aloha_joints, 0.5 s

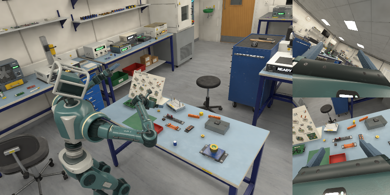R joints 70 58 -60 125 41 -76 -122, 536 -221 1071, 82 6 -57, 8 -100 0, 110. L joints 54 52 -34 124 1 -25 -87, 522 158 1313, 76 -47 45, -64 -69 35, 110. Torso joints 386. Base. Camera -349 -1177 1883, 56 66 -50, 72 -69 -12
[0.948, 0.904, -0.601, 2.168, 0.021, -0.443, -1.523, 1.00, 1.217, 1.018, -1.054, 2.182, 0.723, -1.322, -2.122, 1.00, 0.386, 0.000, 0.000, 0.000]

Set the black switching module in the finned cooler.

[1.107, 0.974, -0.880, 2.181, 0.452, -0.979, -1.893, 1.00, 1.216, 1.019, -1.055, 2.182, 0.722, -1.321, -2.122, 1.00, 0.387, 0.000, 0.000, 0.000]
